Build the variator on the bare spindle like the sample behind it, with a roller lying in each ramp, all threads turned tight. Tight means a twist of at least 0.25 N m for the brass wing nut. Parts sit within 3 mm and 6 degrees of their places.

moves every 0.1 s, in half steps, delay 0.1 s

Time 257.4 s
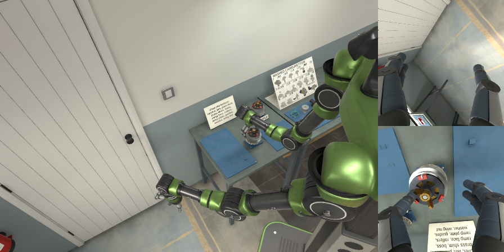C545 R562811517500600500410500457089t500445645i512551647m488551647e603749443 L427798392457588520580548463126t500575645i512426647m488426647e515728350

R490498481t500506501
R490498481t500508501
R488498481t500510501
R486498482t500512501
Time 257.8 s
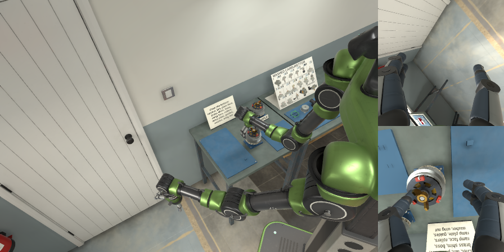C545 R560811515500600501410500457092t500442645i512551647m488551647e602749443 L428798392457588520580548463126t500575645i512426647m488426647e515728350

R486498482t500514501
R485498484t500516502
R482498484t500518502
R478498486t500520502
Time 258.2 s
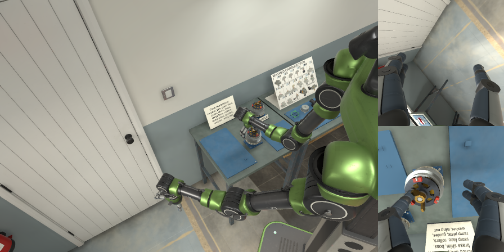C545 R559811515500600500410501457095t500439644i512551647m488551647e602749443 L428798392457588520579548463126t500575645i512426647m488426647e515728350

R478498489t500523501
R481498488t500526501
Rt500528501
Rt500531501
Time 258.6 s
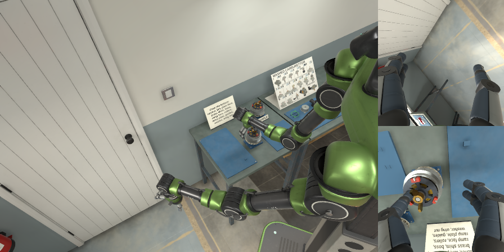C545 R559812514501600500409501458096t500438644i512551647m488551647e601749443 L428798392457588520579548463126t500575645i512426647m488426647e515728350

Rt500533500
R498498496500500500500t500534500
Rt500536499
Rt500536499
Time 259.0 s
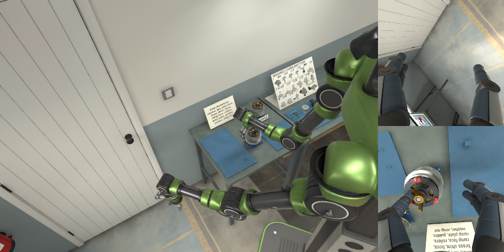C545 R560812515501600500409501458090t500444645i512551647m488551647e601749443 L428798392457588520579548463126t500575645i512426647m488426647e515728350

Rt500533498
Rt500533498
Rt500533498
R485496492t500533498
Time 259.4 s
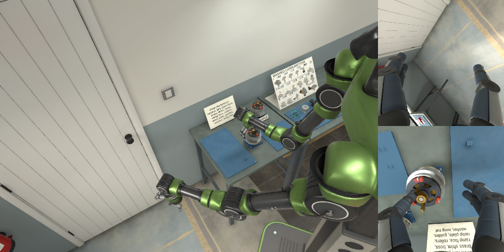C545 R560812515502600501409502458088t500446645i512551647m488551647e601749443 L428798392457588520579548463126t500575645i512426647m488426647e515728350

R490496499499500504500t500534497
R493492507
R495486514
R494470516
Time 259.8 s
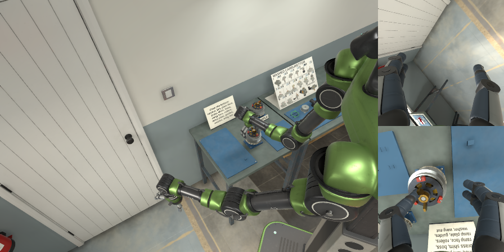C545 R562811516501600500409501458080t500453646i512551647m488551647e602749444 L428798391457588520579548463126t500575645i512426647m488426647e515728350

R491446510502498504500t500526497
R496430496t500522497
R520442469t500498501
R545458447t500478503
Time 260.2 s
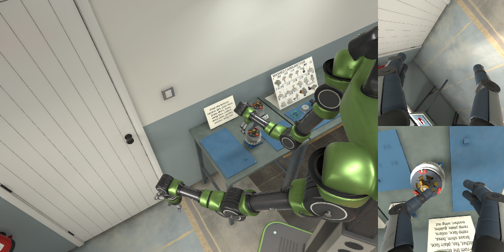C545 R561802516499600500410500457058t500476644i512551647m488551647e603749443 L427799391457588520580548463126t500575645i512426647m488426647e515728350

R567472426t500474502
R577482414t500481500
R573488418t500490499
R558492432
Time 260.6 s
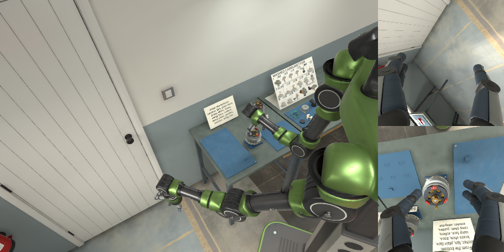C545 R574798503499600501409499458083t500450646i512551647m488551647e614753430 L428798391457588520580548463126t500575645i512426647m488426647e515728350

R540494452
R524496470
hold
R505498494
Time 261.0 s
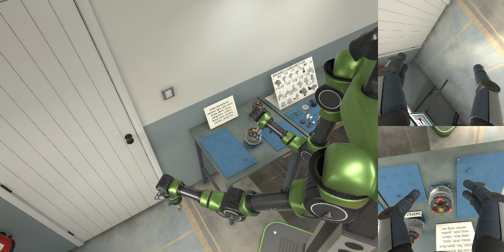C545 R579797496499600500409499458085t500449645i512551647m488551647e620754423 L427798391457588520580548463126t500575645i512426647m488426647e515728350

hold
hold
hold
hold
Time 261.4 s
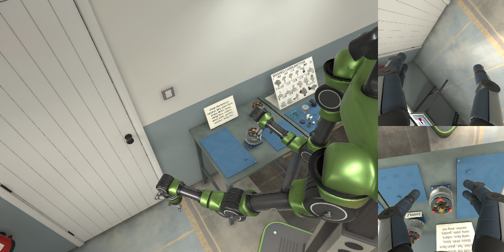C545 R579797496499600500409499458085t500449645i512551647m488551647e620754423 L427798391457588520580548463126t500575645i512426647m488426647e515728350

hold
hold
hold
hold
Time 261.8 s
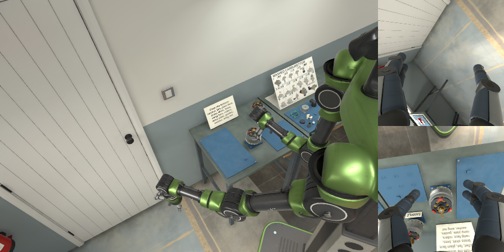C545 R579797496499600500409499458085t500449645i512551647m488551647e620754423 L427798391457588520580548463126t500575645i512426647m488426647e515728350

hold
hold
hold
hold
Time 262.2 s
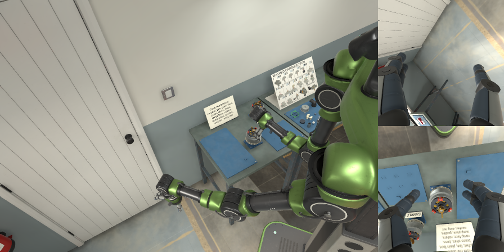C545 R579797496499600500409499458085t500449645i512551647m488551647e620754423 L427798391457588520580548463126t500575645i512426647m488426647e515728350

done
